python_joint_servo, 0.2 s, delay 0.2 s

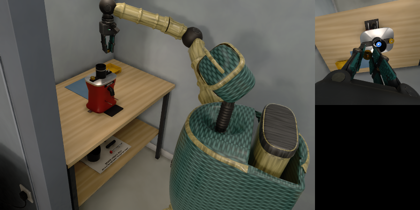R joints 130 54 68 83 112 104 -113, 758 -432 363, 0 0 -100, 63 78 0, 22. Torso joints 469. Base. Camera 58 809 991, 24 -79 -57, -93 -35 10
arm.servo_j([2.273, 0.935, 1.194, 1.455, 1.954, 1.819, -1.974])
arm.gripper.move(0.022)
torso.move(0.469)
base.move(0.000, 0.000, 0.000)

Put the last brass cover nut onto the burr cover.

arm.servo_j([2.188, 1.004, 1.166, 1.546, 1.886, 1.710, -2.183])
arm.gripper.move(0.015)
